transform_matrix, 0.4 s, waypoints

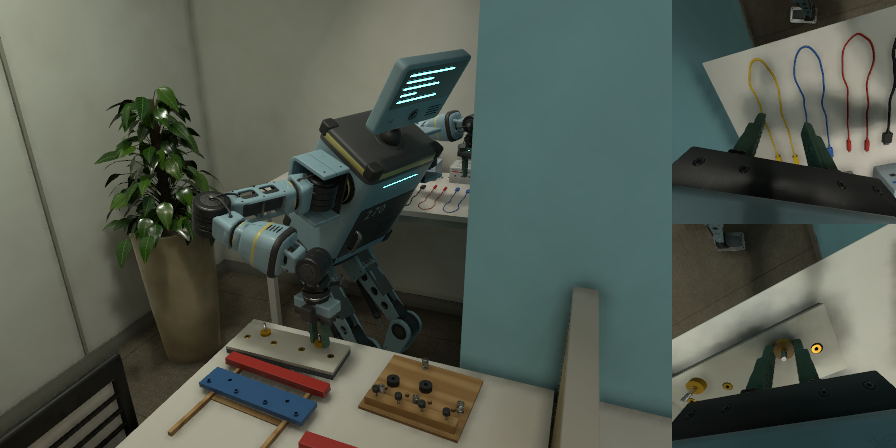R 312 -495 794, 0 0 -100, 99 13 0, 27. L 114 521 931, -1 1 -100, -99 13 1, 50. Base. Camera 1120 -1198 1547, -67 64 -38, 71 71 -5
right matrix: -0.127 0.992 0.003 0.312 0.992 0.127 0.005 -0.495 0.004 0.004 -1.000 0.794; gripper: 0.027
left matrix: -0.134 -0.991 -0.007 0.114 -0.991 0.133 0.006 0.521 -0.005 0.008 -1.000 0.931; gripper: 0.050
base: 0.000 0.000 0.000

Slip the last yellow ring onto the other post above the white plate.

right matrix: -0.126 0.992 0.000 0.312 0.992 0.126 0.002 -0.495 0.002 0.000 -1.000 0.786; gripper: 0.015
left matrix: -0.141 -0.990 -0.003 0.114 -0.990 0.141 0.014 0.521 -0.014 0.005 -1.000 0.931
base: 0.000 0.000 0.001
